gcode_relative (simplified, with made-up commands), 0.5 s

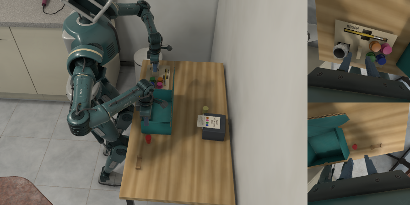R 313 -352 206, -1 0 -100, -4 -100 0, 35. L 335 152 84, 0 0 -100, -5 -100 0, 40. Base. Camera 407 -1286 1346, -4 67 -74, 100 3 -3

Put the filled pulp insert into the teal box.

T2 G91 G1 X1.6 Y-0.3 Z-25.4
